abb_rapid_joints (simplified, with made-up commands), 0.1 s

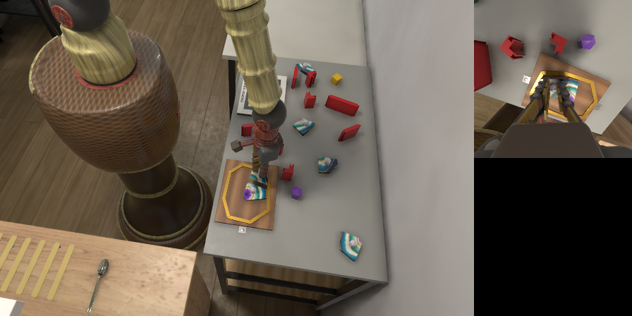R joints 25 27 43 94 0 16 -42, 472 -202 924, 0 0 -100, 30 -96 0, 15. Torso joints 418. Base. Camera 398 -677 1792, 0 51 -86, 100 1 0
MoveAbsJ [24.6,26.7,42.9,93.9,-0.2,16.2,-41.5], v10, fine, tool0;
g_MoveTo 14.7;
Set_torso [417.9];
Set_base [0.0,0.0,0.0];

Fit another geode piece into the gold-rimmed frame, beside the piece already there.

MoveAbsJ [24.7,28.2,43.5,93.1,-0.3,15.0,-41.5], v100, fine, tool0;
g_MoveTo 0.0;
